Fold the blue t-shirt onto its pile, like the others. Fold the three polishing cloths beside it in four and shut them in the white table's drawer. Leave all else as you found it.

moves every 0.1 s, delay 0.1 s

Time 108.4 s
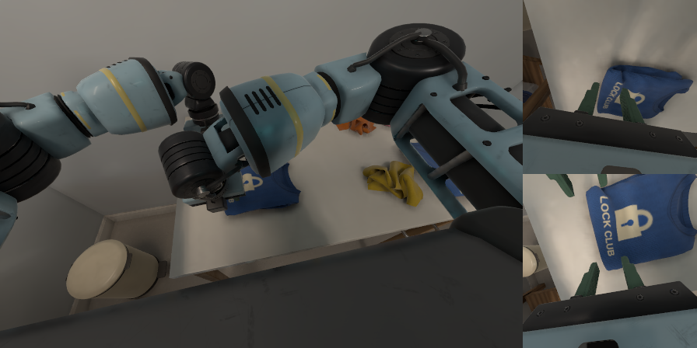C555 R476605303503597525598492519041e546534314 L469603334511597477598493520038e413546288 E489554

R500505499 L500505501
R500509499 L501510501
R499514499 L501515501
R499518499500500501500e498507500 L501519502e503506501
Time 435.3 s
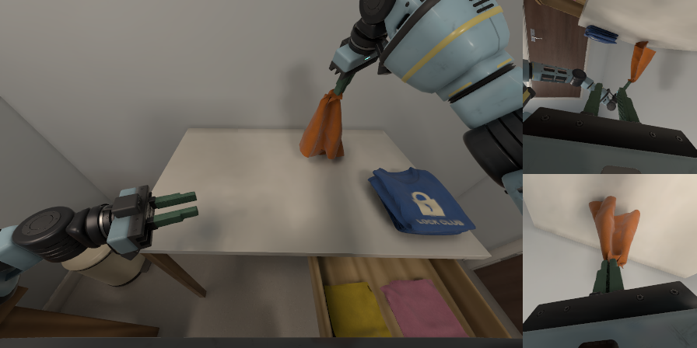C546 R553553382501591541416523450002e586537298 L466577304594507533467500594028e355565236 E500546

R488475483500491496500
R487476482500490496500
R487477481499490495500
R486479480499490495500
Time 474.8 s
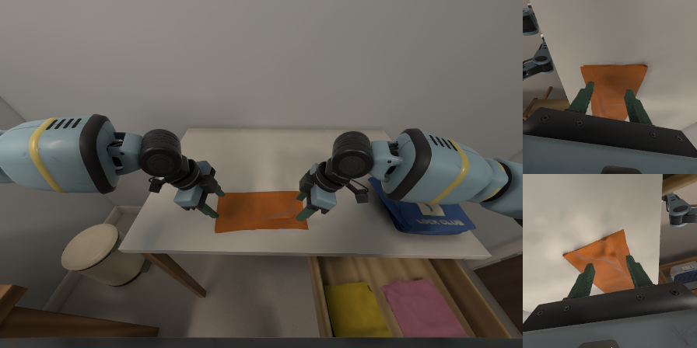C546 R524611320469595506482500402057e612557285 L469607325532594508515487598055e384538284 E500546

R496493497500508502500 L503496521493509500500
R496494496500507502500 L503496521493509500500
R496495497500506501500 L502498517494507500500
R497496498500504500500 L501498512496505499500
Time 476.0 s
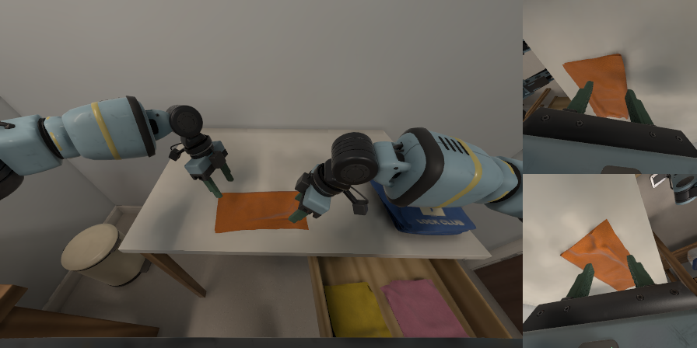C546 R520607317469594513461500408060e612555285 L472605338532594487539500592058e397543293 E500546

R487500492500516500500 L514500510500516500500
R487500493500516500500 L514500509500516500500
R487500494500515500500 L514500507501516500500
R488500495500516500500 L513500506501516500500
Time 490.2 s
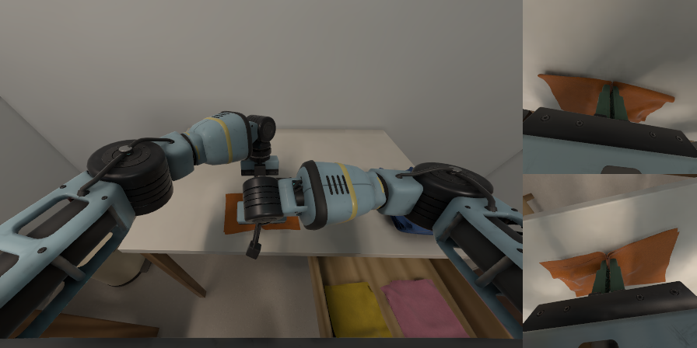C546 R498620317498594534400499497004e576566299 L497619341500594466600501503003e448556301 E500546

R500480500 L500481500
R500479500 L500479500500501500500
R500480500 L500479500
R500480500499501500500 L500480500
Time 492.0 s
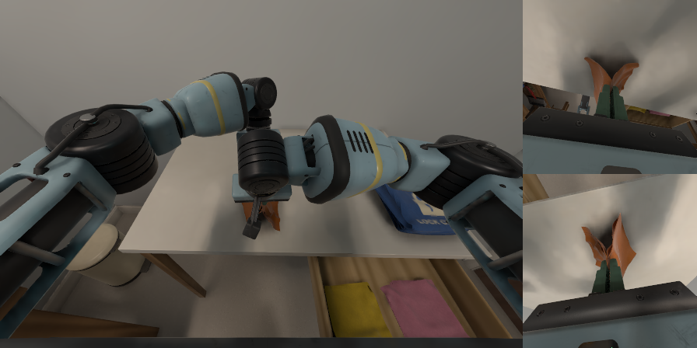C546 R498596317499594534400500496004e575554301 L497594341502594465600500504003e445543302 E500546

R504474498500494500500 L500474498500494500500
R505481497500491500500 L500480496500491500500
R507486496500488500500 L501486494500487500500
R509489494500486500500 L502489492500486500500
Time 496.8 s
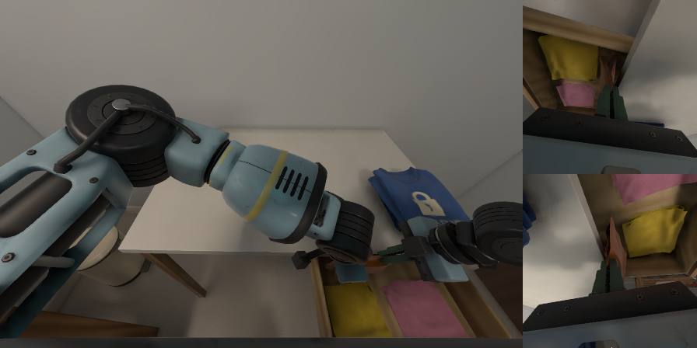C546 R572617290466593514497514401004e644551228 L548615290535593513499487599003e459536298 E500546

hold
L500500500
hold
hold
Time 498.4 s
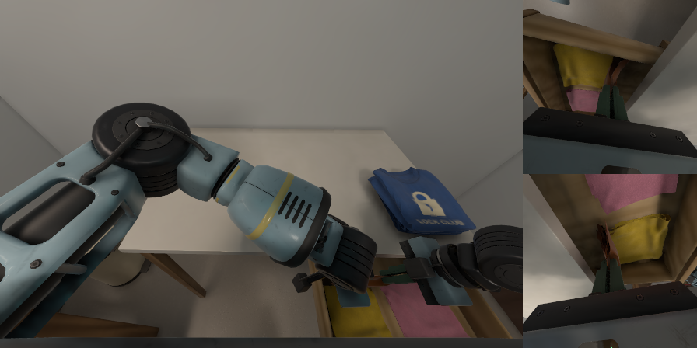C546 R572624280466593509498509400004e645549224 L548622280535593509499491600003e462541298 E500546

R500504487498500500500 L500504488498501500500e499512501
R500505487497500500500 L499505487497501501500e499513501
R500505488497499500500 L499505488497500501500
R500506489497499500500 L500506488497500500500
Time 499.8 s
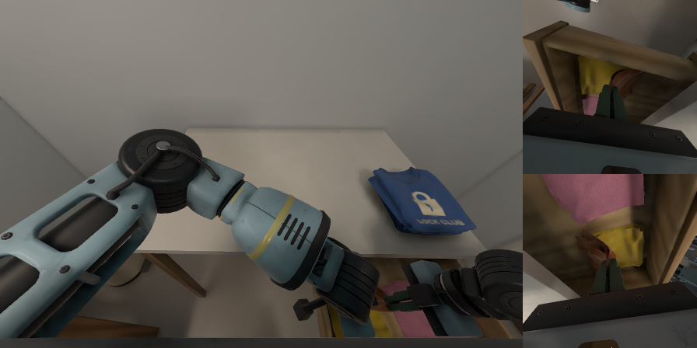C546 R572630268466594500499500400004e645548222 L548628269534594500501500600003e463550298 E500546

R500504496 L500504496
R500504496499500500500 L499504496499500500500
R501504496499500500500 L499504496499500500500
R500505496499500500500 L500504496499500500500
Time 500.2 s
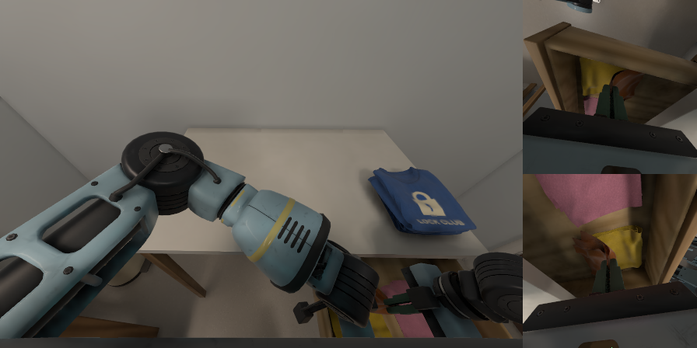C546 R572631267466594499499499400004e645548222 L548629267534594499501501600003e464551298 E500546

R500505496499500500500 L500504496499500500500
R500504496499500500500 L499504496499500500500
R501504496499500500500 L499504496498501500500
R500504497499500500500 L500504496
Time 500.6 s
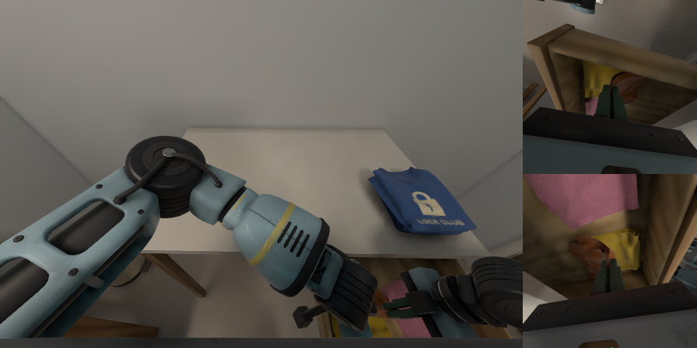C546 R572633265466594498499497400004e645549222 L548631265535594497501502600003e464553297 E500546

R500504497499499500500 L500504496499500501500
R501505496498499500500 L500504496
R501505496 L500505496499500500500
R500504496 L500505496
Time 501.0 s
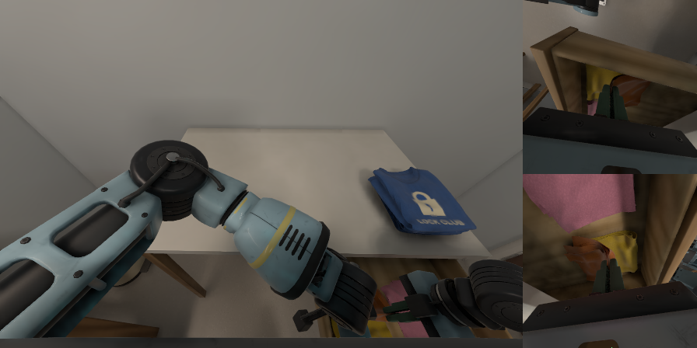C546 R572635263465594496500495400004e645549222 L548633264534594495501504600003e465554297 E500546

R500504496499500499500 L499504497499500500500
R500505496 L499504497e497509500
R500505497499500500500 L500504497499500500500e497511500
R501504497499500500500 L500504496e499509499
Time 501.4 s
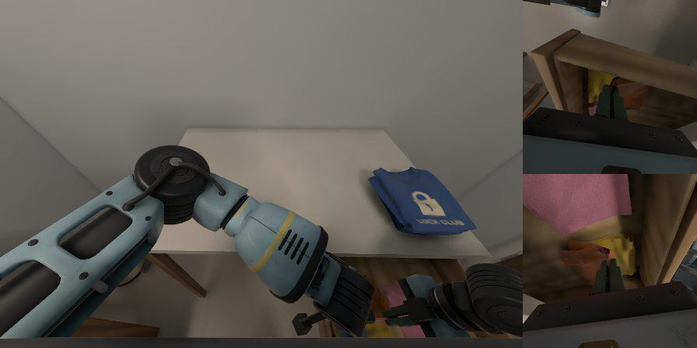C546 R572637262466594494500494400004e645550223 L548635262534594494502506600003e464557297 E500546

R501504497499500500500 L500504497499500500500e499507499
R500505497499500500500 L500504496e499507499
R500505497 L499505497499501500500e499507499
R500505497499500500500 L499505497499501500500
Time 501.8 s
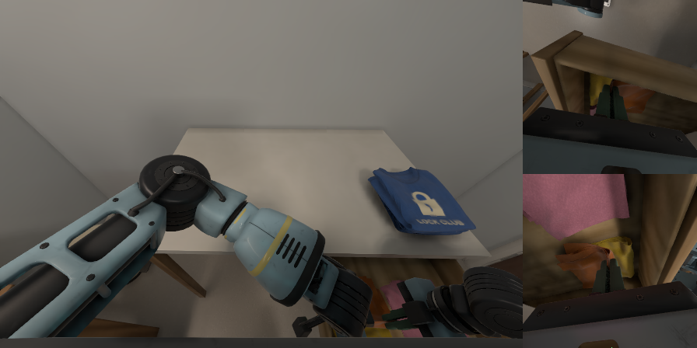C546 R572639260466594493500493400004e645551223 L548637261534594493502507600003e464561296 E500546

R500505497 L500505497499500500500
R501505497499499500500 L500504496499500500500
R501504497 L500504496499500500500
R500504497499500499500 L499505497499500500500
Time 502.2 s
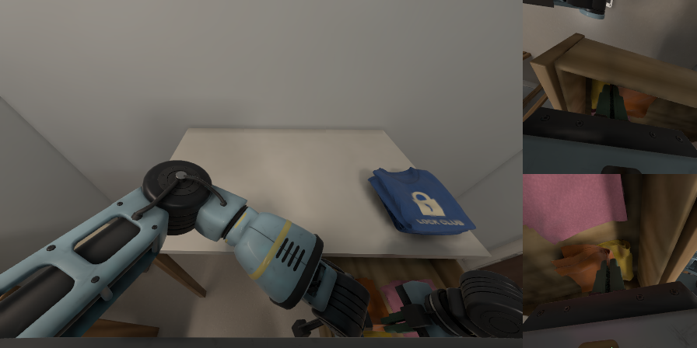C546 R572641259465593492501491400004e645552224 L548639259534594491502509600003e464563296 E500546

R500505497499500499500 L499505497499500500500
R500504498499500500500 L500504498
L500502499499500501500
hold
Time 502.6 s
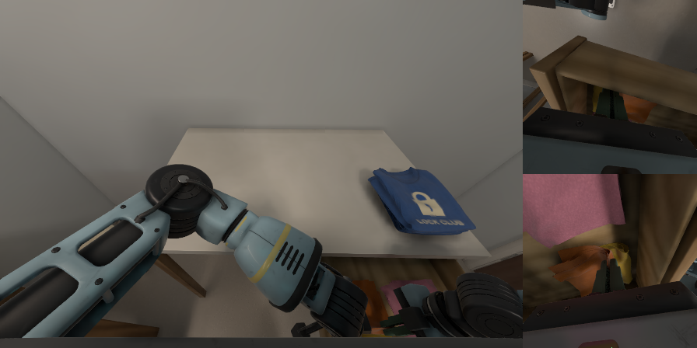C546 R572643258466593490501490401004e645553224 L548641258534593490502510599003e464565296 E500546

L500499500500500500500
hold
hold
R501500499500500500507 L500500500500500500508
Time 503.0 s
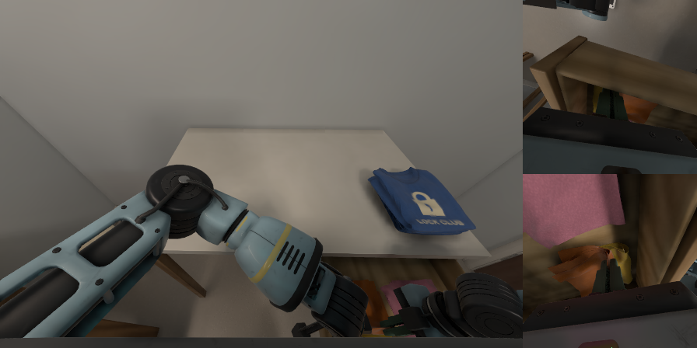C546 R572643258466593490500490401004e645553224 L548641258534593489502510599003e464565295 E500546

R501500498499499500518 L500501499499500500519
R500501498
R500501499499500500500 L500501499499501500500
R500500499499500500500
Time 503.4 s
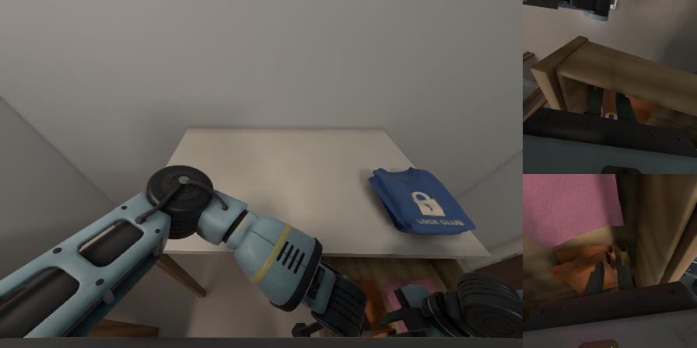C546 R572644257466593489501489401022e645553224 L548642258534593489502511599022e464565295 E500546

hold
hold
R499500498 L500500498
R499500496499500500500 L500500495499500500500
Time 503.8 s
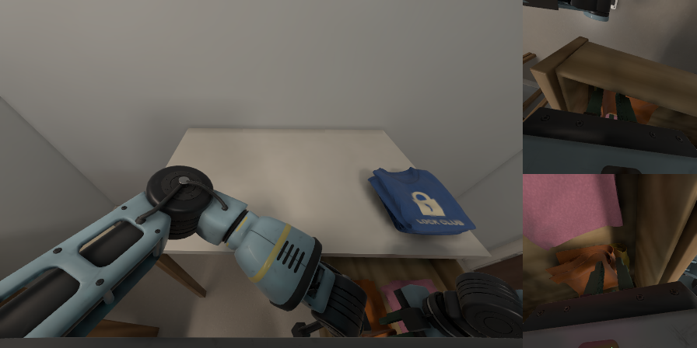C546 R572644257466593488501488401022e645553224 L548642257534593488503512599022e464565295 E500546

R500500493498500500500 L500500492498500500500
R499500491497499500500 L500499491497500499500
R499500491497499500500 L500499491497500499500
R500499491497500500500 L500498492497500500500
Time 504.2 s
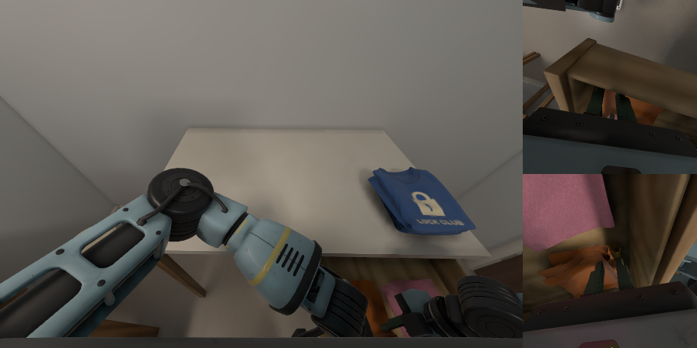C546 R571644254466593485502485401022e645553224 L548642254535593485503515599022e464567295 E500546

R500498492497500500500 L500497493497500500500
R500498495 L500498495
R500498498 L500499497499501500500
hold
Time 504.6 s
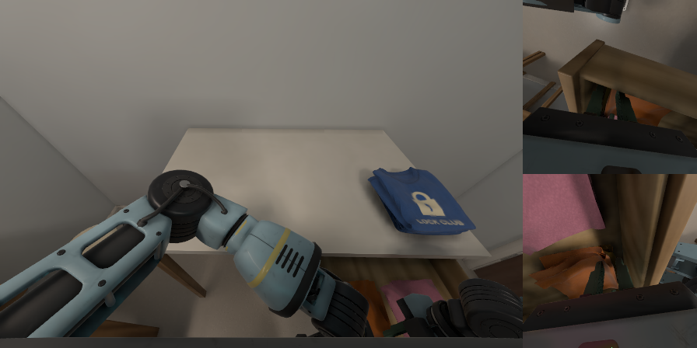C546 R571643251466592482502482402022e645552223 L548641251535592482503518598022e464568295 E500546

L500500500
hold
L500499501
R501497501498499501500 L500496501
R501492502496499502500 L499491502499500501500
R502487504496500502500 L499486505
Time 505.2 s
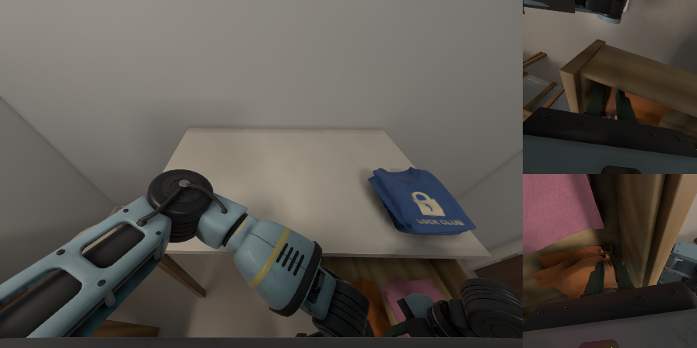C546 R572642251465592481503480402022e645552223 L548640251534592481504519598022e464567295 E500546

R503484507497501503500 L499482508501500500500
R506483509498501503500 L499481510502499500500e497484505
R508483510499501503500 L498482511502499500500e496483505
R509484511499502503500 L497482512502500500500
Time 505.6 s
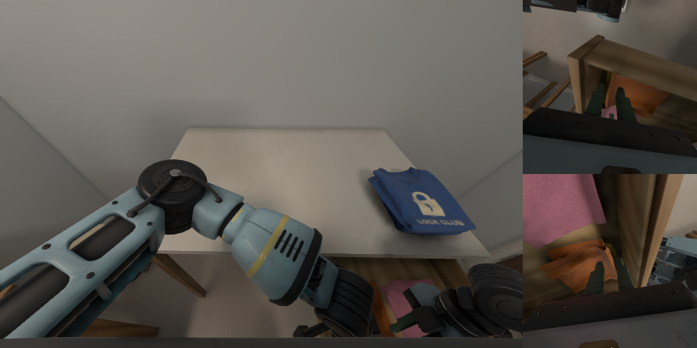C546 R573635254462589477503476403022e645549221 L548632254534592482503518598022e462562297 E500546

R509485510499503503500 L497482513502500500500
R510487508500504502500 L496482512503499500500
R511488506501506501500e499491486 L496482511504499500500
R511488505501507501500 L495482511503500500500
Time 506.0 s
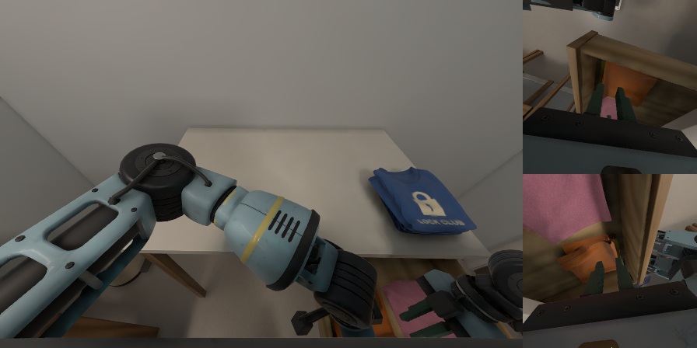C546 R578628258457588478500475403022e645544218 L546624259534593486503514599022e459555299 E500546

R511488504501507501500 L494482512503500500500
R511489503501507501500 L493483512503499501500
R511490503501506500500 L493484511503499500500
R509492503500505500500 L494487509502500500500
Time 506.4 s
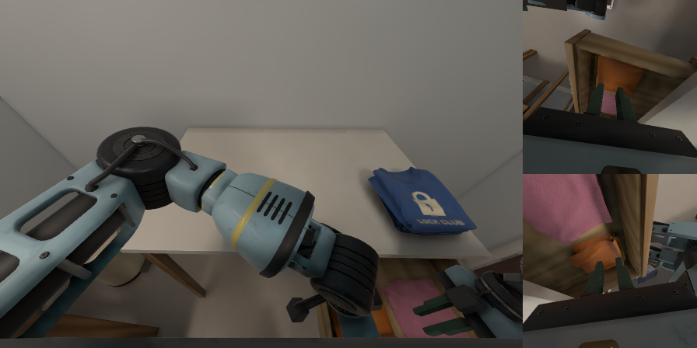C546 R582623260454587484490477403022e644539211 L544616265534594491502509600022e456549300 E500546

R507495502500503501500 L496490506502500500500
R504498501 L498495503
R501499500500501500500
L500500500
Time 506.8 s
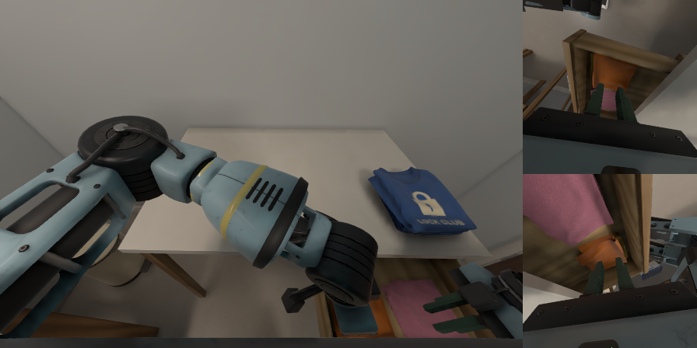C546 R586621261453587486485477404022e643537207 L542612267534594493501506600022e453546301 E500546

hold
R501500500500500500497 L500499501
R507498497500502500500 L497496503
R514496494500505501493 L493491506501500499505
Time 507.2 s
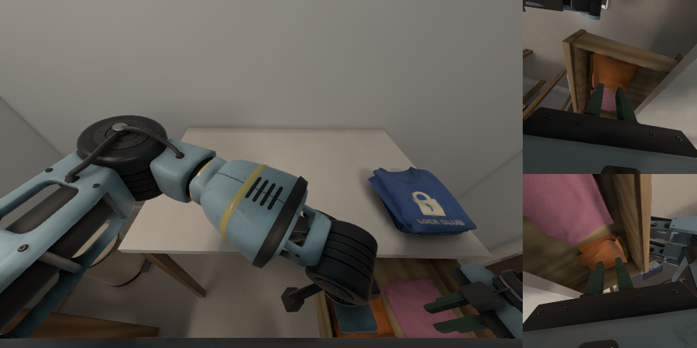C546 R586620261453587487484477404019e643536207 L541611268534594493501507600022e453546301 E500546

R522494489500508502500 L487485509503500499500e485487502
R527493485500511503496 L482480513504499498503e478482502
R527495481500512503500e487484466 L477479515503499498500e470483502
R524497479500512503500 L474480516503500498504
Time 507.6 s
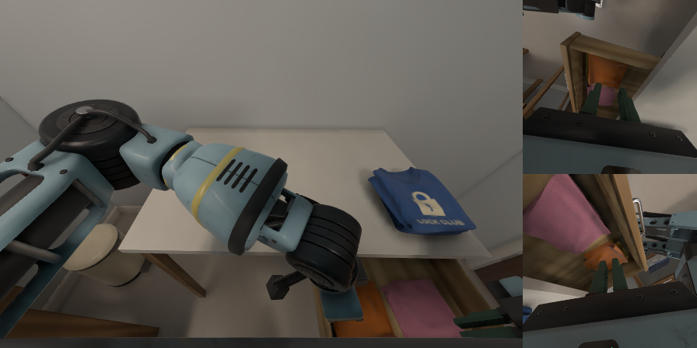C546 R596618255449585494472476407010e640530197 L535604272536593498501502600030e446541302 E500546

R521499477500511502500 L473481515
R518501474501511502496 L471482514502500499503
R515503473501511502500 L470484514502499499500
R513503474500510502495 L470486513501499499503
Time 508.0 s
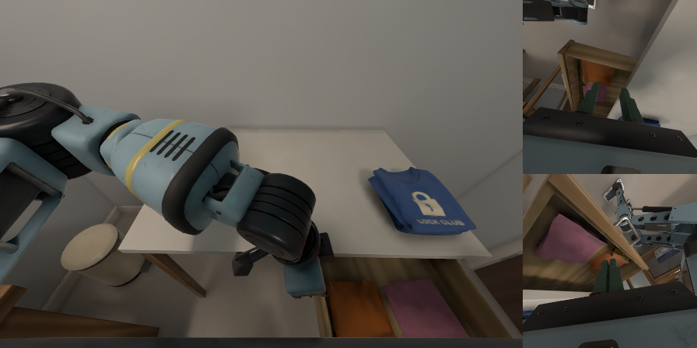C546 R605618245445584504456476413002e633524183 L522596279539592501501499600037e430536301 E500546

R510503476500510502500 L469487513501500499500e462492492
R507504480501510502500 L469488514501500498504
R505507484501508501500 L469489515501500498500
R504511486500506501500 L468491515501500499503
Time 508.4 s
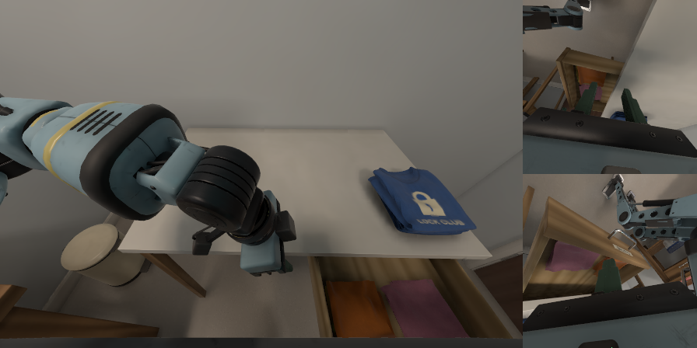C546 R609619235444582514444475421000e626521173 L509590285541591503500497600044e413533298 E500546

R504514488500506502500 L468492515501500499500
R503516491501506502500 L468493515501500499505
R502516494501506502500 L467494514501499498500e464502480
R501517497501505502500 L467495513501500498505e464502478
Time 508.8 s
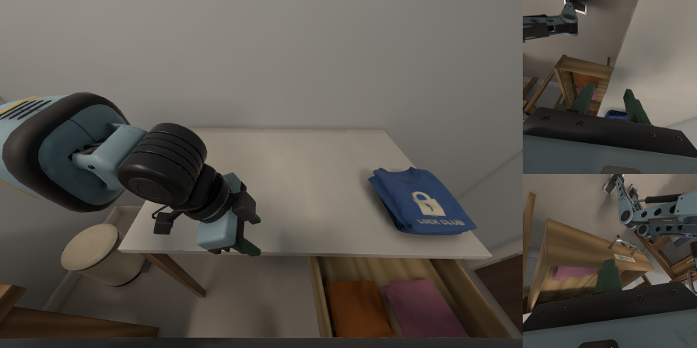C546 R611626230443580520438474426000e625524170 L494586292543590504500495600052e395534291 E500546

R500517500501504501500 L467496513501500498500
R500517503500503500500 L468497512
R500514505500502500500 L473498509500500499500
R500511505 L481499506501500499500
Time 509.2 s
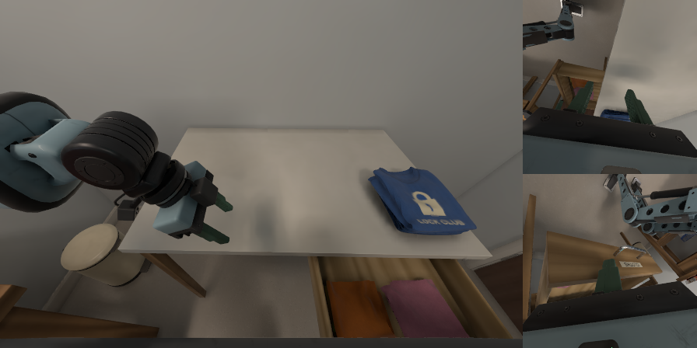C546 R611633230443579524434474429000e627529170 L480584297546589505499494600057e380536281 E500546

R501506503 L490500503
L497501501500500500503
R500500500
hold
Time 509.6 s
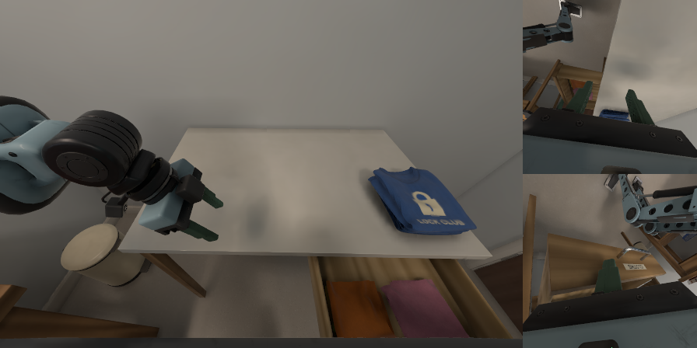C546 R611635231443579524434474430000e628532172 L476584298547588506500494600060e375538276 E500546

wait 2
R500500504501502500500
R500500508503503500500
R500501513503503500500
R500501518503503500500
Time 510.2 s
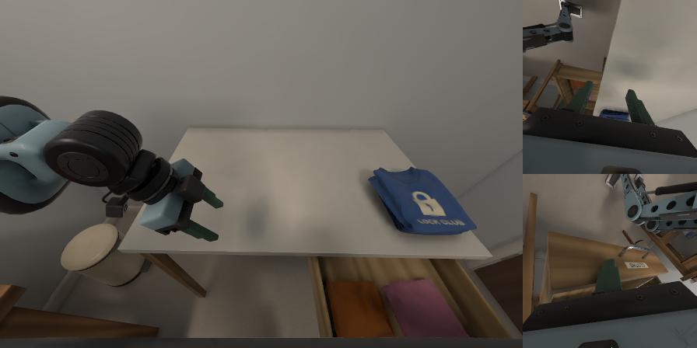C546 R611635233444578527432475431000e628532171 L476584298547588506500494600060e375538276 E500546

R500502521503502500500
R500502520503502499500
R500502520504503499500
R500503521505504499500
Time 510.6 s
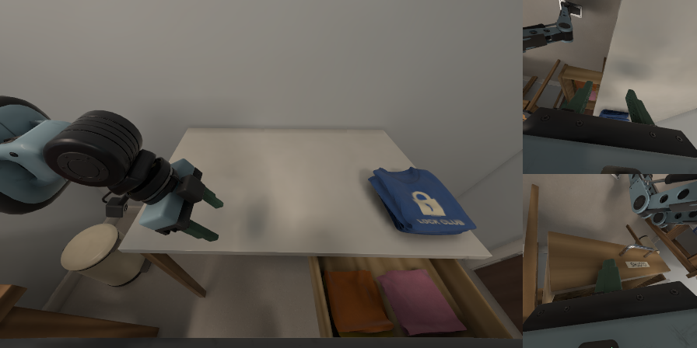C546 R611635240445577532430478432000e630535173 L476584298547588506500494600060e375538276 E500546

R500503521505504499500
R500503520504504499500
R501503520504504499500
R501504520504503499500
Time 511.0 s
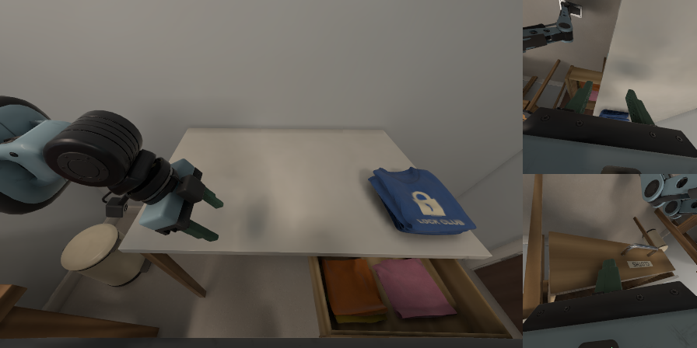C546 R611636248448576540426483435000e631538174 L476584298547588506500494600060e375538276 E500546

R501504520504503499500
R500504520503504499500
R500504521503504498500
R500504520503503498500
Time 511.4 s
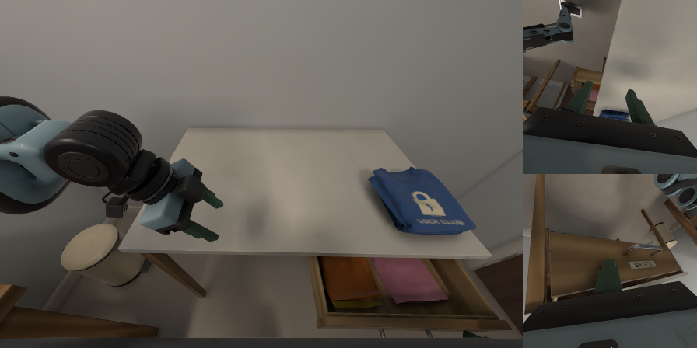C546 R611637256451574546423488438000e633542176 L476584298547588506500494600060e375538277 E500546

R500503520504503499500
R500503520504503499500
R501504520503503499500
R501504520503503500500
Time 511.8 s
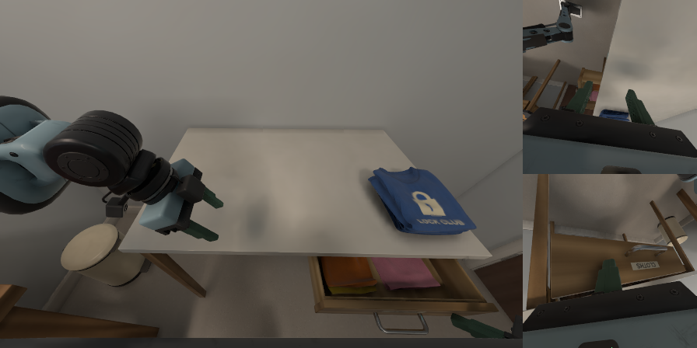C546 R611638263455572553420493441000e635545179 L476584298547588506500494600060e375538277 E500546

R500503520504504500500
R500503520504504499500
R500503520503503499500
R500503520503503500500
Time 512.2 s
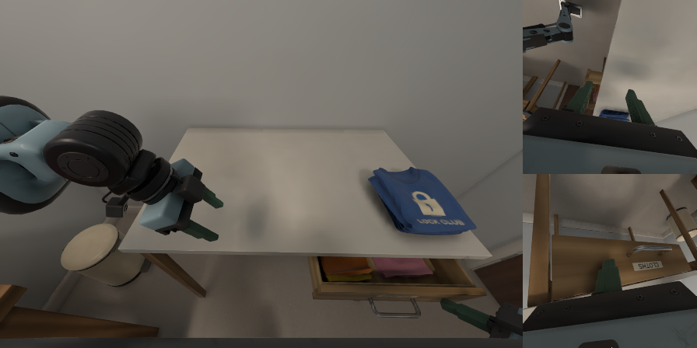C546 R611639271458569559417496445000e636549182 L476584298547588506500494600060e375538277 E500546

R500504520503504500500
R501503520503503500500
R501503519503503500500
R501503520503504499500
